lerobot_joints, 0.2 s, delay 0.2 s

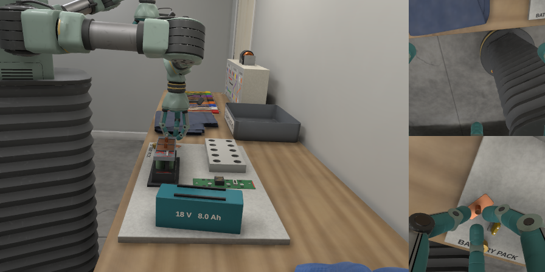R joints 91 33 -106 108 -120 89 -8, 461 -138 53, 0 0 -100, -53 -85 0, 16, tips 0 -17 147, 14 8 146, -14 8 147. L joints 115 28 -87 102 -109 124 -57, 440 104 330, 0 0 -100, 0 -100 0, 142, tips 0 82 147, 71 -41 147, -71 -41 147. Torso joints 393. Base. Camera 60 -1074 379, 46 83 -30, 88 -47 6
{"right_j1.pos": 91.4, "right_j2.pos": 32.8, "right_j3.pos": -106.4, "right_j4.pos": 108.4, "right_j5.pos": -120.0, "right_j6.pos": 89.0, "right_j7.pos": -8.2, "right_grip.pos": 12, "right_thumb_x.pos": 0.0, "right_thumb_y.pos": -16.6, "right_thumb_z.pos": 146.6, "right_index_x.pos": 13.9, "right_index_y.pos": 8.0, "right_index_z.pos": 146.2, "right_middle_x.pos": -13.9, "right_middle_y.pos": 7.8, "right_middle_z.pos": 146.9, "left_j1.pos": 114.8, "left_j2.pos": 28.1, "left_j3.pos": -86.6, "left_j4.pos": 101.9, "left_j5.pos": -108.5, "left_j6.pos": 123.9, "left_j7.pos": -56.6, "left_grip.pos": 100, "left_thumb_x.pos": 0.0, "left_thumb_y.pos": 82.0, "left_thumb_z.pos": 146.6, "left_index_x.pos": 71.1, "left_index_y.pos": -41.0, "left_index_z.pos": 146.5, "left_middle_x.pos": -71.1, "left_middle_y.pos": -41.0, "left_middle_z.pos": 146.5, "t1.pos": 392.8, "forward.pos": 0.0, "left.pos": 0.0, "turn_left.pos": 0.0}

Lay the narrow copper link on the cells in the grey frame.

{"right_j1.pos": 89.3, "right_j2.pos": 32.8, "right_j3.pos": -107.0, "right_j4.pos": 107.8, "right_j5.pos": -121.8, "right_j6.pos": 87.1, "right_j7.pos": -7.7, "right_grip.pos": 11, "right_thumb_x.pos": 0.0, "right_thumb_y.pos": -16.6, "right_thumb_z.pos": 146.5, "right_index_x.pos": 14.0, "right_index_y.pos": 8.1, "right_index_z.pos": 146.2, "right_middle_x.pos": -13.3, "right_middle_y.pos": 7.7, "right_middle_z.pos": 146.8, "left_j1.pos": 114.8, "left_j2.pos": 28.1, "left_j3.pos": -86.6, "left_j4.pos": 101.9, "left_j5.pos": -108.5, "left_j6.pos": 123.9, "left_j7.pos": -56.6, "left_grip.pos": 100, "left_thumb_x.pos": 0.0, "left_thumb_y.pos": 82.0, "left_thumb_z.pos": 146.6, "left_index_x.pos": 71.1, "left_index_y.pos": -41.0, "left_index_z.pos": 146.5, "left_middle_x.pos": -71.1, "left_middle_y.pos": -41.0, "left_middle_z.pos": 146.5, "t1.pos": 392.8, "forward.pos": 0.0, "left.pos": 0.1, "turn_left.pos": 0.0}
